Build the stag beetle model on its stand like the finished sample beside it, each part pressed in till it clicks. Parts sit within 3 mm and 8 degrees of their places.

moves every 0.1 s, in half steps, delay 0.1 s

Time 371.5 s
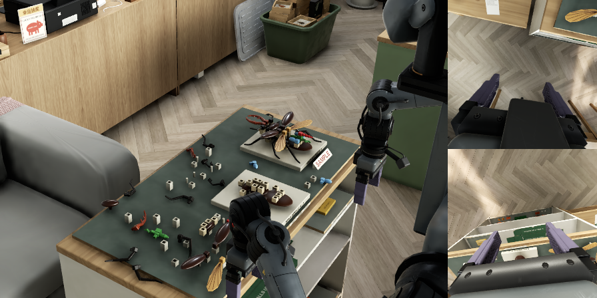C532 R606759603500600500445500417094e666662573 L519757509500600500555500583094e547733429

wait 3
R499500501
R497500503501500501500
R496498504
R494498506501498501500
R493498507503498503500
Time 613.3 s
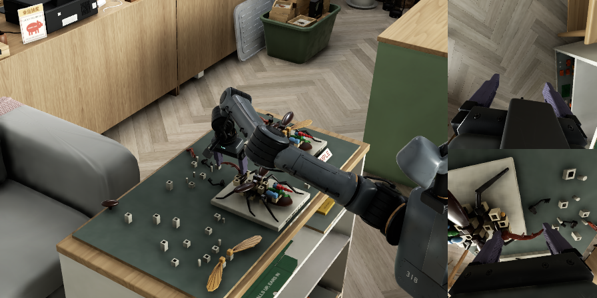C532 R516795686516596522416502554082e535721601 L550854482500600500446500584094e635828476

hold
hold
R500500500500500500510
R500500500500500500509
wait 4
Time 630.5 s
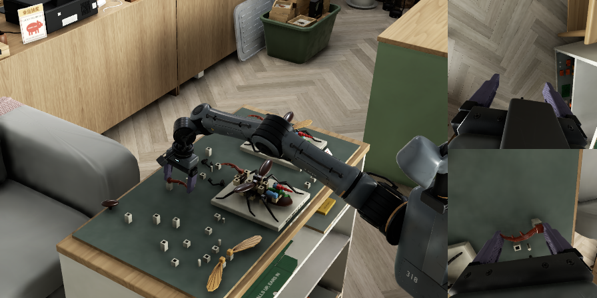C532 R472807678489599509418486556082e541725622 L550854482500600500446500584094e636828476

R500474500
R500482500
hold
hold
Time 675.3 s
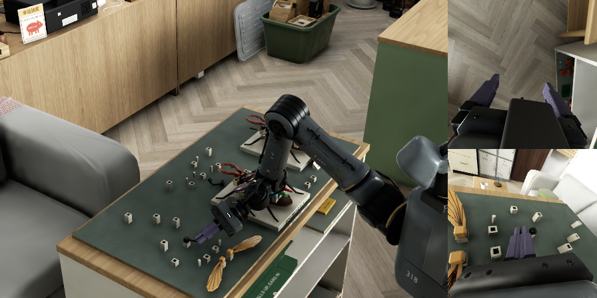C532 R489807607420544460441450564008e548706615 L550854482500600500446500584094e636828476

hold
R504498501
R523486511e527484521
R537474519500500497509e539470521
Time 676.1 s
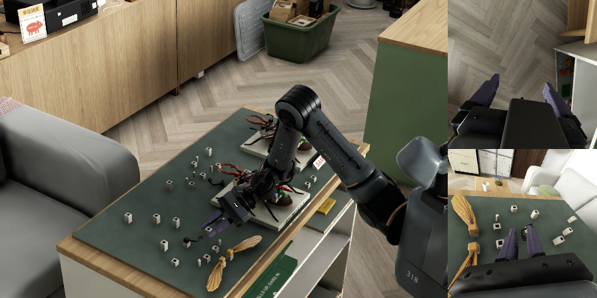C532 R494799610423551461439461569022e555695608 L550854482500600500446500584094e635828476

R487504499478524451500
R487504499479524449500
R487504499482526449500
R486504500484530451500
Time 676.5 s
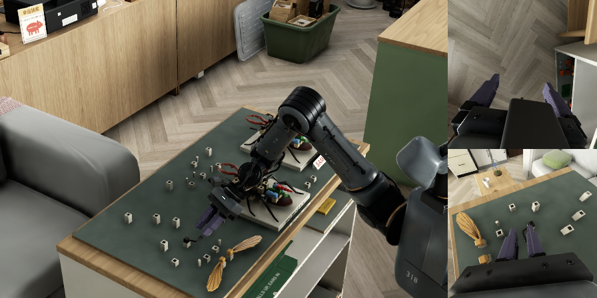C532 R491800610440571464444495583022e555692595 L550854482500600500446500584094e635828476

R487504499487532451500e500496472
R489502500488534452500
R489500500492536453500
R489500500495536453500
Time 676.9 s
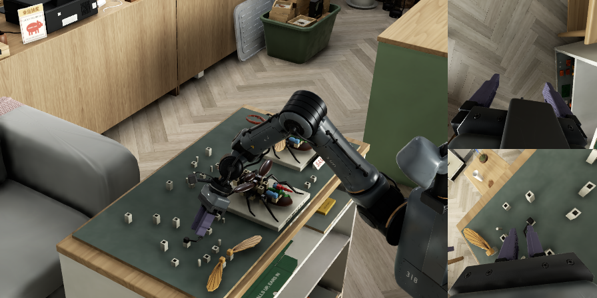C532 R488801610461586468469521593022e554692590 L550854482500600500446500584094e635828476

R489500500498538453500
R487500502499540455500
R489500500504540456500
R490500502508540457500
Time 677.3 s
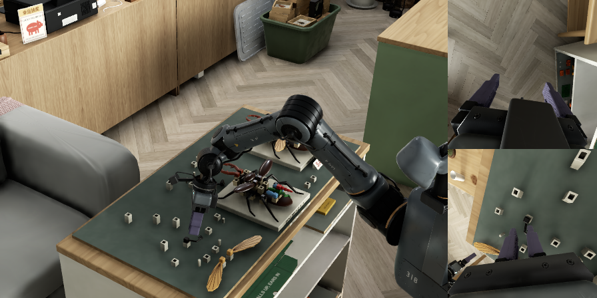C532 R486801610485596475506526596022e551695590 L550854482500600500446500584094e635828476

R489498500509540459500
R489498500512540459500
R490498502514542460500
R490498502514538463500
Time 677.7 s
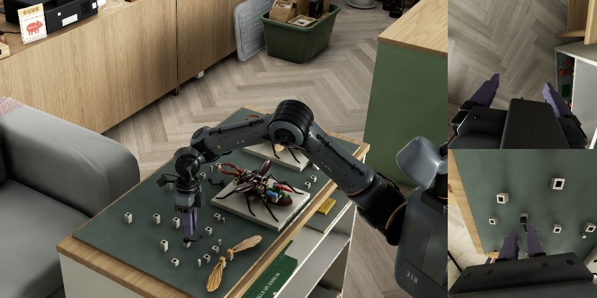C532 R483800610510598484541511591022e546701594 L550854482500600500446500584094e635828476

R494498500508524477500
hold
hold
hold
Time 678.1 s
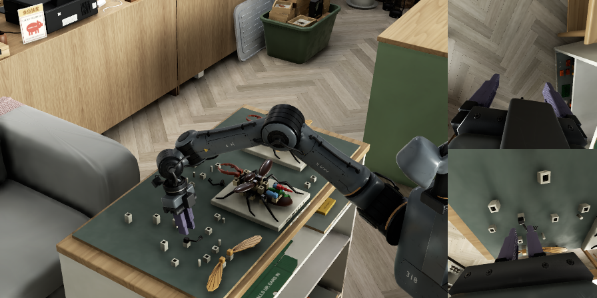C532 R482800610522597486555500583022e544704597 L550854482500600500446500584094e635828476

hold
hold
R501516499
R504530496
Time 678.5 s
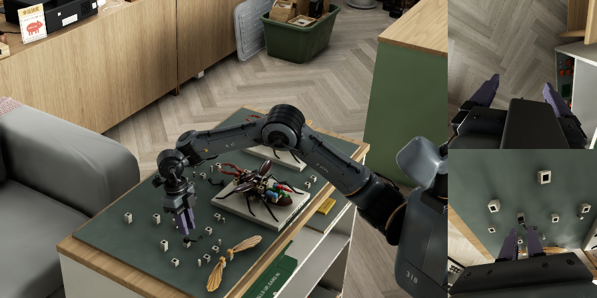C532 R482801610521597486555500584022e544704597 L550854482500600500446500584094e635828476

R506534494
R504530496
R506522497
R504514499
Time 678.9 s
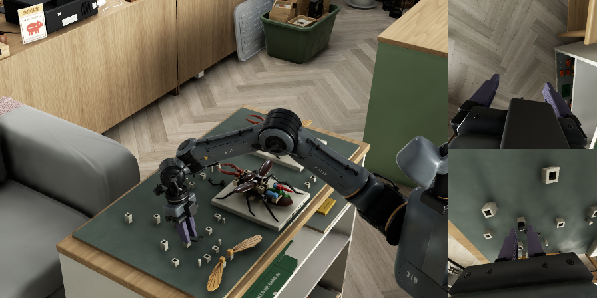C532 R483808609521597486555500584022e542706595 L550854482500600500446500584094e635828476

hold
hold
R500500500500500500478
hold
hold
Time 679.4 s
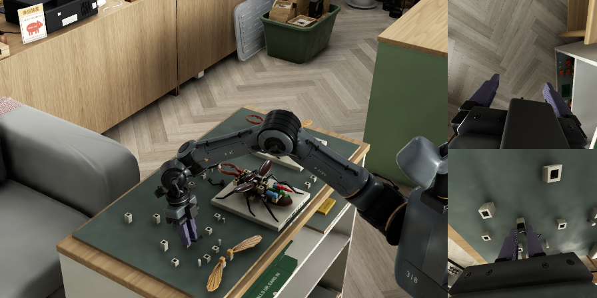C532 R484808609521597486555500584022e542707595 L550854482500600500446500584094e635828476

hold
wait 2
R499498499
R499492499
R500484500
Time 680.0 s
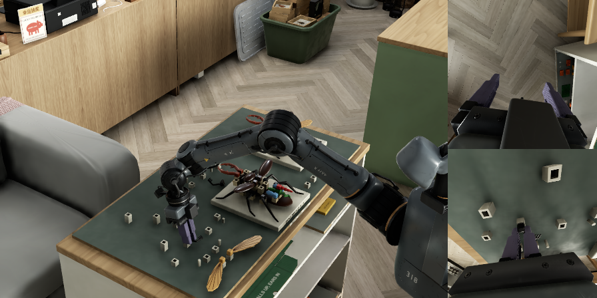C532 R484808609521597486555500584013e542706595 L550854482500600500446500584094e635828476

R500476500
R500472500
R499482501
hold
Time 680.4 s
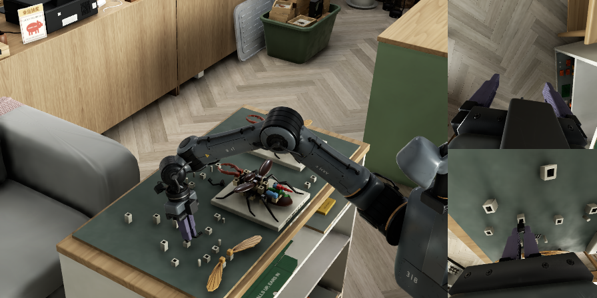C532 R484803609521597486555500584013e544704595 L550854482500600500446500584094e635828476

R500500500
hold
R501494501
R507466510500496500500
R514438522500486500500
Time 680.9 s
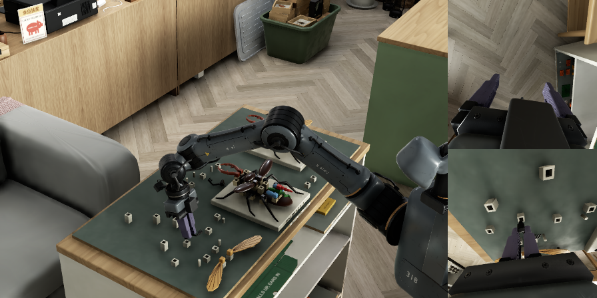C532 R484802610522597486554500584013e545702596 L550854482500600500446500584094e635828476

R533444555501466499500
R554466588501448499500
R565476602500440497500
R567478604500440497500
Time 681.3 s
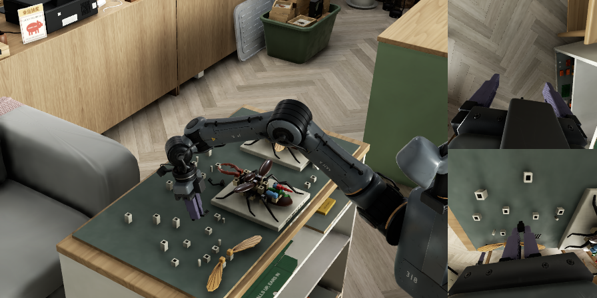C532 R493791624524597493528500596013e548699593 L550854482500600500446500584094e635828476

R565478605501438499500
R564478606501438499500e488510475
R562478605501438499500e486516480
R562480605501438499500e480522486
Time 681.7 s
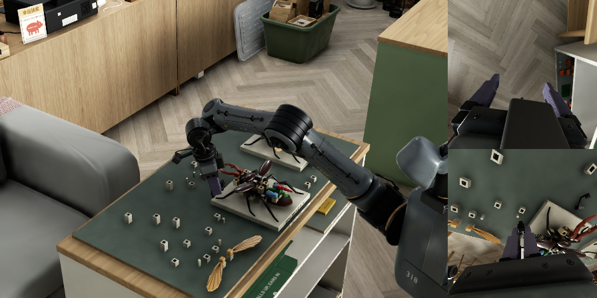C532 R507786647526597506481499598013e545701588 L550854482500600500446500584094e635829476

R562478605501438499500
R562478605501436499500
R561480604501436499500
R558482598501440499500
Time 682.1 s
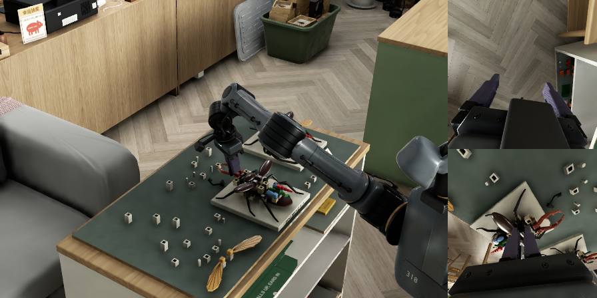C532 R521781671520596518438498578013e541707590 L550854482500600500446500584094e636828476

R546500578501454499500
R532524553501468499500
R516548527501484499500
R504558507
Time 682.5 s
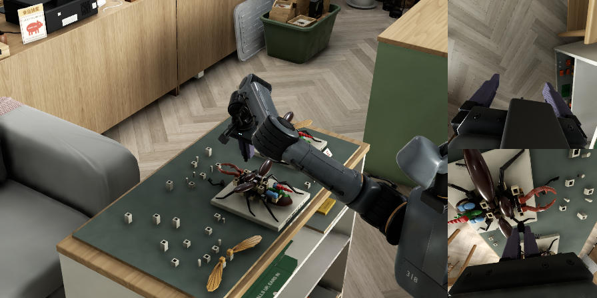C532 R530783686514596524417499556013e538713596 L550854482500600500446500584094e636828476

R499540499500498500500
hold
hold
hold
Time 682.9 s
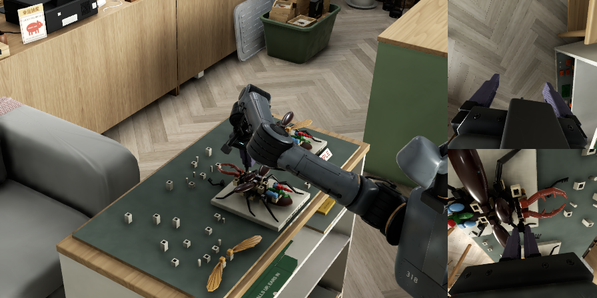C532 R530790686514596524416499554013e536716596 L550854482500600500446500584094e636828476

hold
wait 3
R499500499
hold
hold
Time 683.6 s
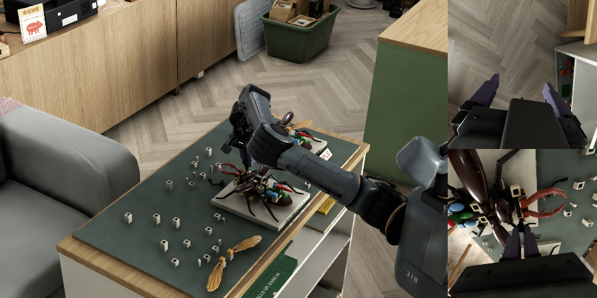C532 R530790686514596524416499554013e536716595 L550854482500600500446500584094e636828476

hold
R499500501497502497500
R497502503494502494500
R499506504496502496500
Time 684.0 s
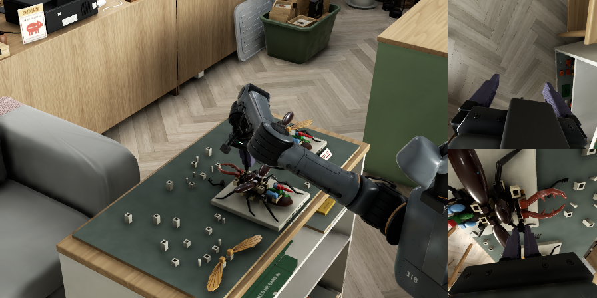C532 R529790686517596522417502555013e537716598 L550854482500600500446500584094e636828476

R499508501
R500510500
R501512499
R500512500
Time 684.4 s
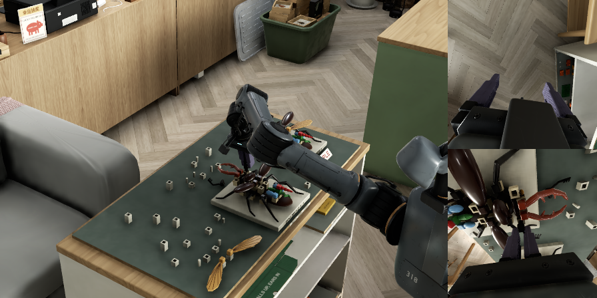C532 R529792686517596521417502556013e536717598 L550854482500600500446500584094e636828476

R500512500
R500508500
hold
hold
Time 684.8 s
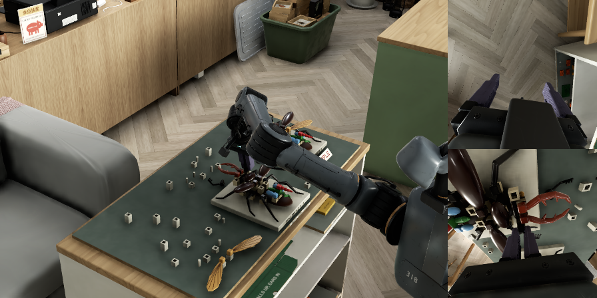C532 R529794686517596521417503556013e536717598 L550854482500600500446500584094e636828476

R500500500500500500510
hold
hold
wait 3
R500494500
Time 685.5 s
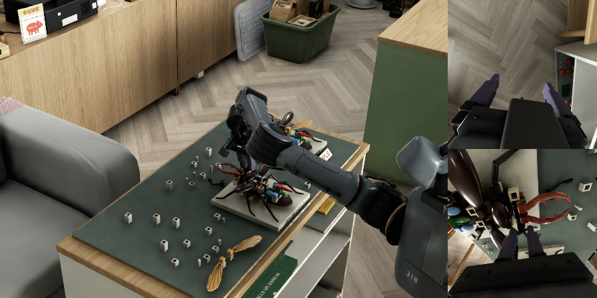C532 R529794686517596521417503556023e536717598 L550854482500600500446500584094e636828476

R496472496
R489450495500506500490e518466498
R466462498500532500500e527462526
R442488505501558501500e535470562
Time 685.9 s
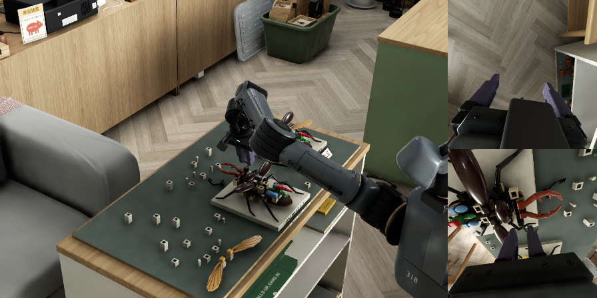C532 R526787685519596519423503564023e539712600 L550854482500600500446500584094e636828476

R431504508501572504500
R425508508501576504500
R424508507501576504500
R427510507503574506500
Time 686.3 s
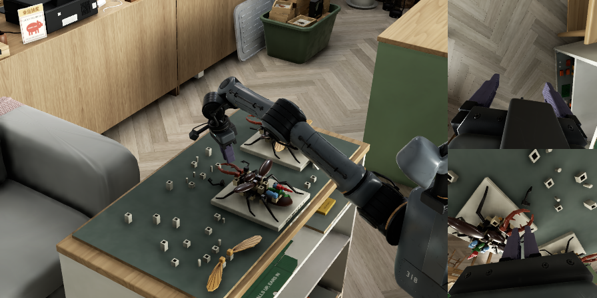C532 R510788687525597507469501595013e549711622 L550854482500600500446500584094e635828476

R435518504503566506500
R449528504501552504500
R469542503501532501500
R484556502501516501500
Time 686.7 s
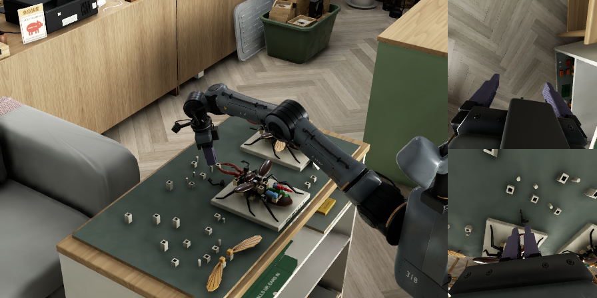C532 R498794688524597499509499600013e550722633 L550854482500600500446500584094e635828476

R494562500
R500560500
R500536500
R500512500
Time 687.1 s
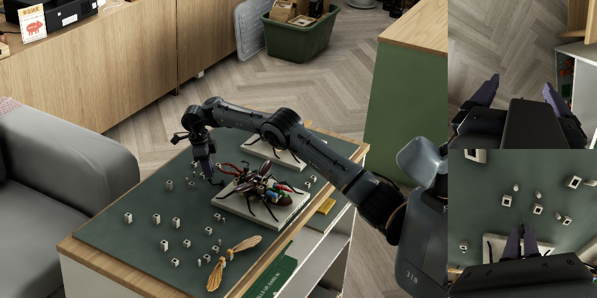C532 R498805688524597498511499599013e548727633 L550854482500600500446500584094e635828476

hold
hold
R504514501
R508530500497500500500
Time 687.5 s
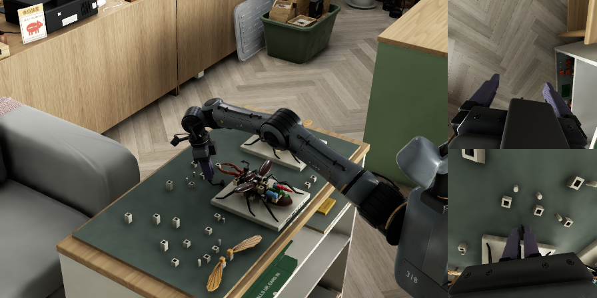C532 R498806688523597498511499599013e548727633 L550854482500600500446500584094e635828476

R508534500
R507530501
R506522500
R504514499
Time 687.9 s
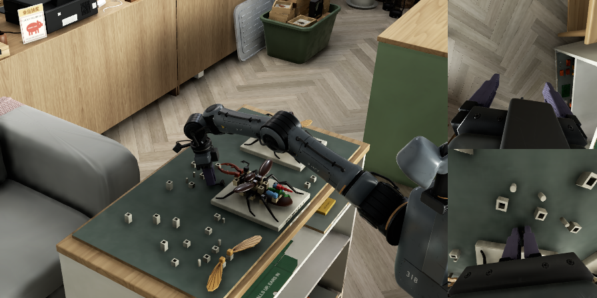C532 R500813688523597497511500599013e547729634 L550854482500600500446500584094e635828476

hold
hold
R500500500500500500487
hold
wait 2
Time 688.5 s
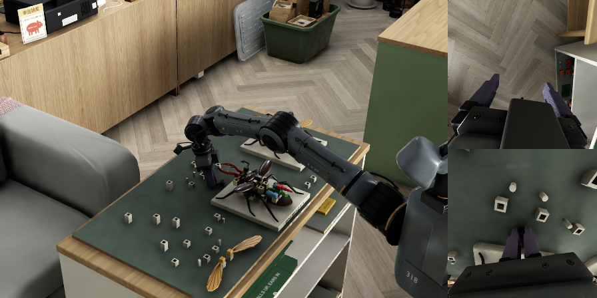C532 R500814688523597497511500599013e547729634 L550854482500600500446500584094e635828476

hold
hold
R500498500
R500492500
R500484500
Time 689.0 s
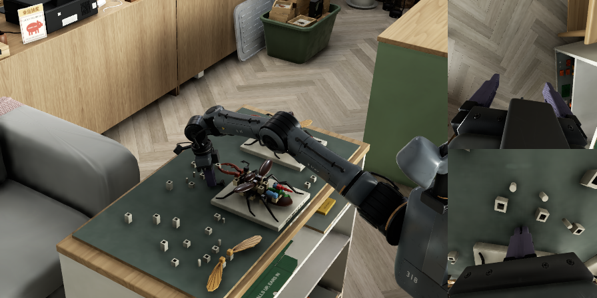C532 R500813688523597497511500599003e547729634 L550854482500600500446500584094e635828476

R500476500
R500472500
R500482500
hold
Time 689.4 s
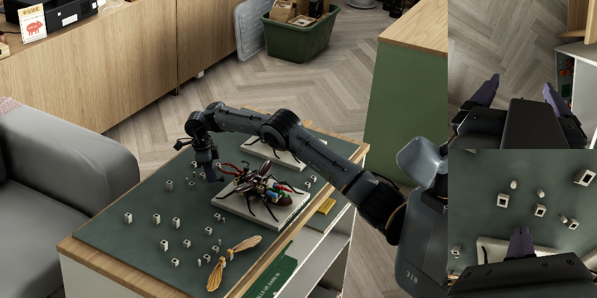C532 R500808688523597497511500599003e548726633 L550854482500600500446500584094e635828476

R500500500
hold
R500494500
R500460500
R499422499
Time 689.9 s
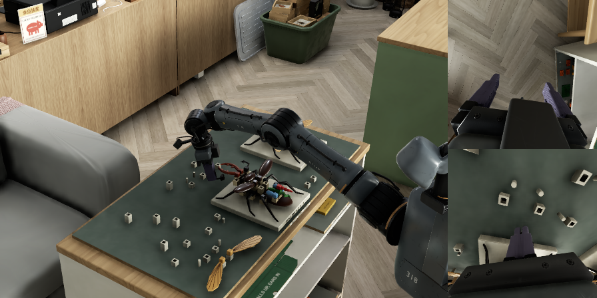C532 R500807688523597497511500599003e549725633 L550854482500600500446500584094e635828476

R494410497500496503500
R493422493500490508500
R483446483497476520500
R464456477496462533500
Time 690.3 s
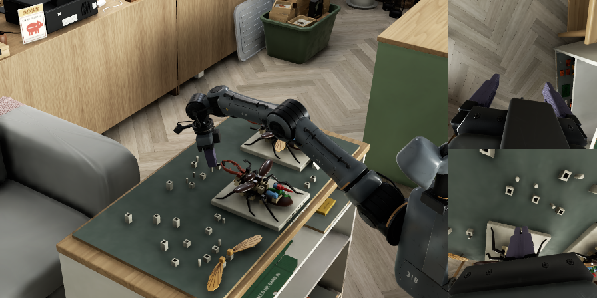C532 R501792686518598498506501600003e553714630 L551854482500600500446500584094e635829476

R457464472495456537500
R457470470495454540500
R463480469496454538500
R467490471498458534500
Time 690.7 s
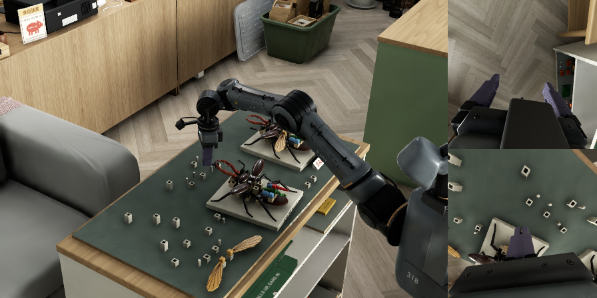C532 R493788679491599495474502596003e555705624 L551854482500600500446500584094e635828476

R478508479496470524500
R487530485496482516500
R494554492497492509500
R499574496
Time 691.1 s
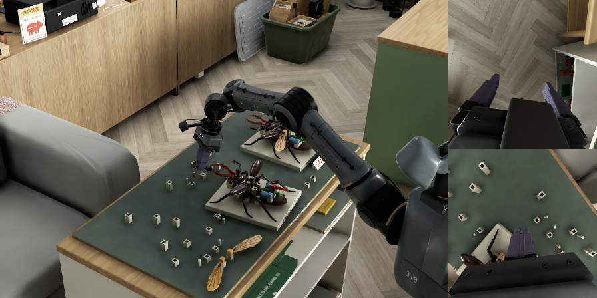C532 R489791675476597490455498589003e553707623 L550854482500600500446500584094e635828476

R500580500
R501572501
R500552500
R500534500
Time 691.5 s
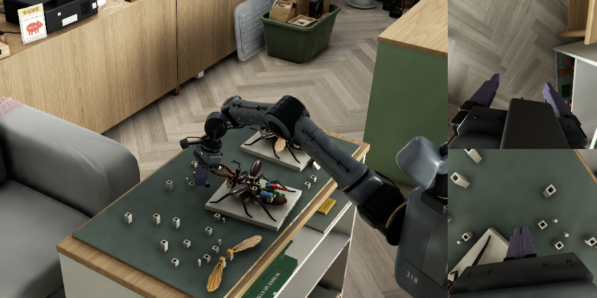C532 R489808675476596489455499589003e549714624 L550854482500600500446500584094e635828476

R500518500
hold
hold
hold
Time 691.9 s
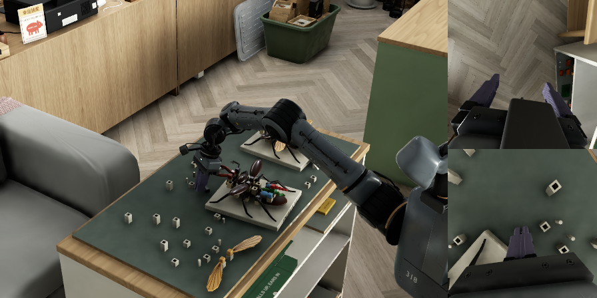C532 R489810675476597489455499589003e548714624 L550854482500600500446500584094e636828476

R503506500501500501510
hold
hold
R501506501499500501500
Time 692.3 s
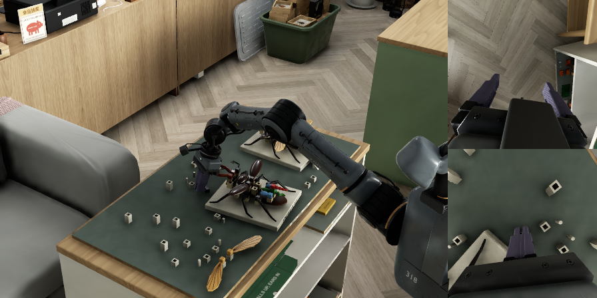C532 R489810675476597490454498589003e548714623 L550854482500600500446500584094e635828476

hold
hold
R503484500
R510460504
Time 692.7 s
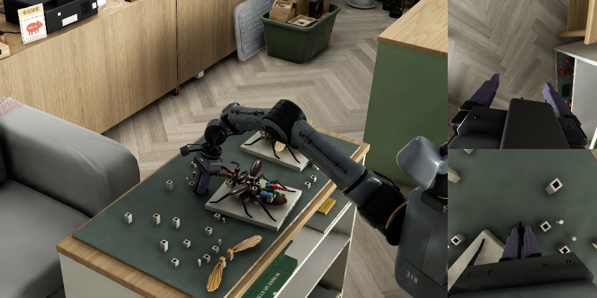C532 R490810675476596490454498589013e548714624 L550854482500600500446500584094e635828476

R511442505501504499500
R507440504501512496500
R500454500504530490500e510468476
R496482496508556480500e494478460
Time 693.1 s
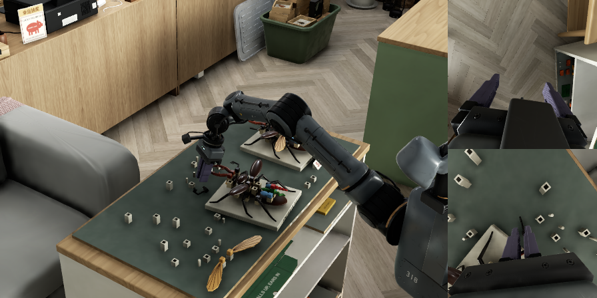C532 R491799676477597493461498592013e551709622 L550854482500600500446500584094e635828476

R493500493511572477500
R493504493514574477500
R494502494515574479500
R493502496520576483500
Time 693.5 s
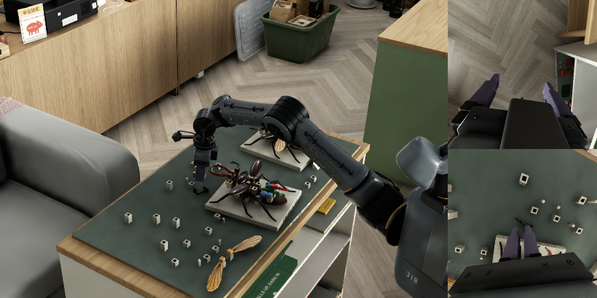C532 R490798675497599511519490598013e546707611 L550854482500600500446500584094e635829476

R493502496525576485500
R493500493528574488500
R493500493531572491500
R493500496534570494500
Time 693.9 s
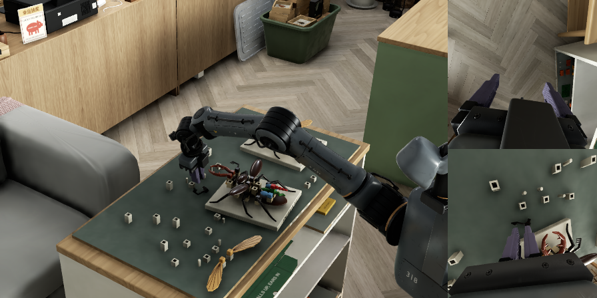C532 R488798673517595527566469568013e540711603 L550854482500600500446500584094e635829476

R493500496537570497500
R493500496542568499500
R491498494545566502500
R493498493548564505500
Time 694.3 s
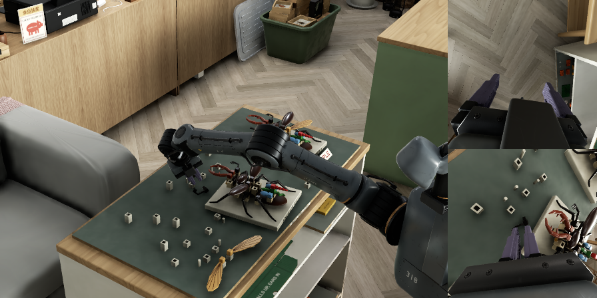C532 R486798672536584541588455514013e534722597 L550854482500600500446500584094e635829476

R493498493551560508500
R491498494554556508500
R491498494555554509500
R491498494558552512500
